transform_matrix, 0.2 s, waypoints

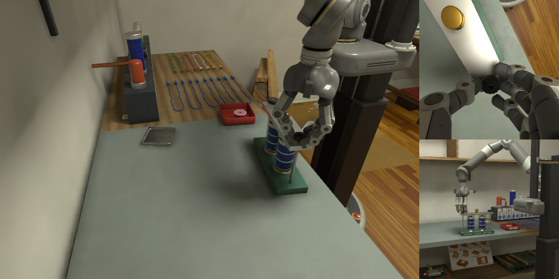R 441 421 192, 0 0 -100, -81 59 0, 26, tips 0 -23 176, 30 16 176, 0 26 178, -30 16 176. Base. Camera 781 907 548, -19 -81 -56, -97 23 -1
matrix: -0.589 -0.808 -0.003 0.441 -0.808 0.589 0.001 0.421 0.001 0.003 -1.000 0.192; gripper: 0.026; thumb: 0.000 -0.023 0.176; index: 0.030 0.016 0.176; middle: 0.000 0.026 0.178; ring: -0.030 0.016 0.176
base: 0.000 0.000 0.000

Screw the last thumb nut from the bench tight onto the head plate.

matrix: -0.884 -0.468 -0.003 0.440 -0.468 0.884 0.003 0.421 0.001 0.003 -1.000 0.192; gripper: 0.011; thumb: 0.000 -0.015 0.174; middle: 0.000 0.015 0.176
